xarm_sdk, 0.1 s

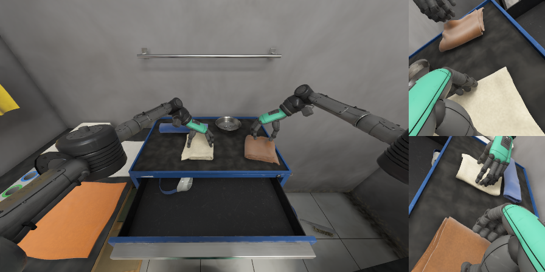R 581 -265 200, -9 1 -100, 24 97 -1, 49, tips 15 15 124, 21 79 125, 4 79 125, -12 80 121, -28 82 109. L 597 21 141, -8 -1 -100, -9 100 0, 93, tips 15 7 124, 21 -101 126, 4 -101 125, -13 -101 121, -28 -100 104. Base. Head 0 36. Camera 100 0 580, 79 0 -61, 0 -100 0
right.set_servo_cartesian([581.0, -265.2, 199.7, -179.5, -5.1, 166.2])
right.set_gripper_position(438)
right.move_thumb(15.0, 14.7, 124.2)
right.move_index(20.9, 79.0, 125.0)
right.move_middle(4.0, 79.3, 125.1)
right.move_ring(-12.3, 79.7, 121.4)
right.move_little(-27.6, 81.7, 109.4)
left.set_servo_cartesian([597.3, 20.7, 141.3, 180.0, -4.6, -174.6])
left.set_gripper_position(826)
left.move_thumb(15.0, 7.2, 124.3)
left.move_index(21.3, -101.1, 125.8)
left.move_middle(3.9, -101.2, 125.4)
left.move_ring(-12.6, -101.3, 121.5)
left.move_little(-28.0, -100.5, 104.2)
base.move(0.0, 0.0, 0.0)
head.move(-0.1, 36.1)

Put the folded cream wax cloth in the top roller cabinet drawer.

right.set_gripper_position(435)
right.move_thumb(14.8, 15.5, 124.3)
right.move_index(20.9, 79.4, 125.0)
right.move_ring(-12.2, 79.8, 121.4)
right.move_little(-27.5, 80.9, 109.3)
left.set_servo_cartesian([596.4, 20.6, 136.7, 180.0, -4.6, -174.6])
left.set_gripper_position(825)
left.move_thumb(14.8, 7.7, 124.4)
left.move_index(21.3, -101.0, 125.8)
left.move_middle(3.8, -101.4, 125.4)
left.move_ring(-12.7, -101.0, 121.5)
base.move(-0.2, 0.0, 0.0)
head.move(-0.2, 36.0)
